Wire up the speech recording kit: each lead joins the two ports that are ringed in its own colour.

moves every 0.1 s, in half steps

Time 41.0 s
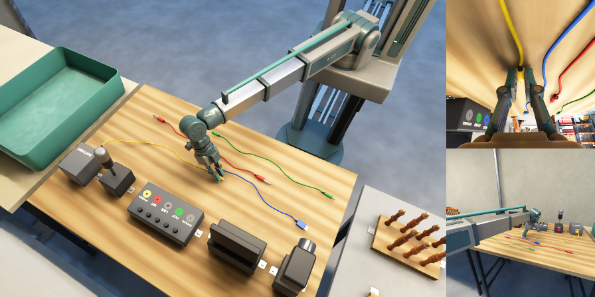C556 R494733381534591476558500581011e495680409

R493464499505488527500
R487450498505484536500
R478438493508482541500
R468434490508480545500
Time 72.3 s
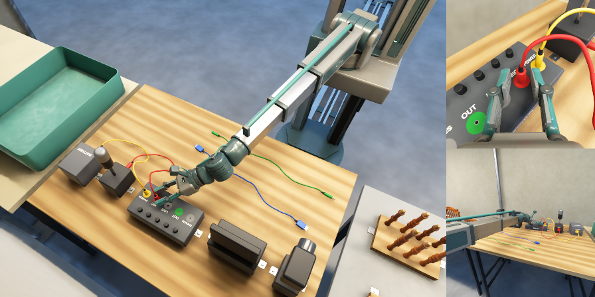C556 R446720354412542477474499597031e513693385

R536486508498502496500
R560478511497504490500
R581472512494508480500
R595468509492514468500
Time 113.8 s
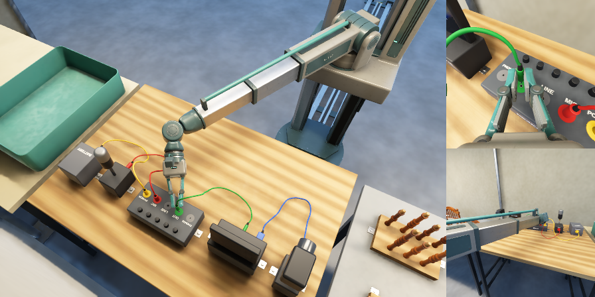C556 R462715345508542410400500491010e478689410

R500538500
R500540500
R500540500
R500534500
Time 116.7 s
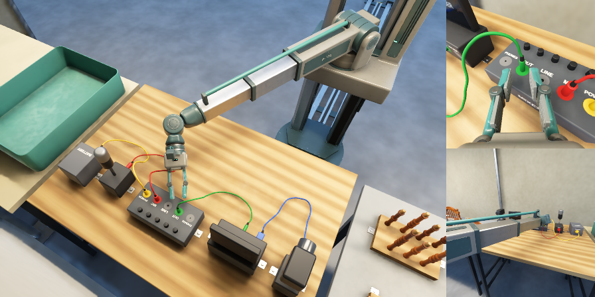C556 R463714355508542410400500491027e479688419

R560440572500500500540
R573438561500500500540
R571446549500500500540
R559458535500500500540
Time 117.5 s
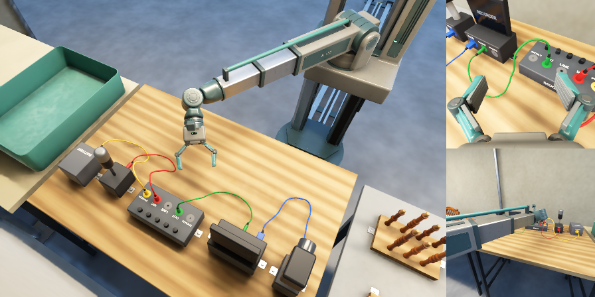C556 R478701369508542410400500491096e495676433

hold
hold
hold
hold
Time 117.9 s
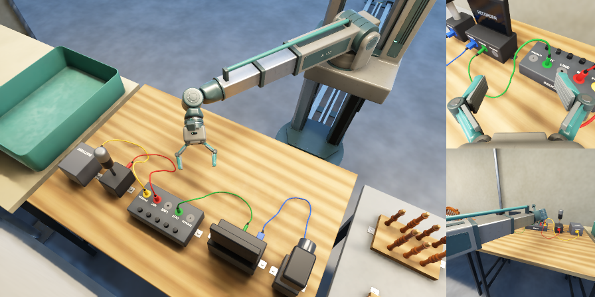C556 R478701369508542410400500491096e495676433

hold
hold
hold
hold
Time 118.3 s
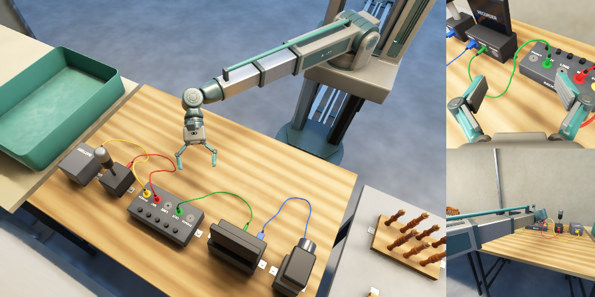C556 R478701369508542410400500491096e495676433

done
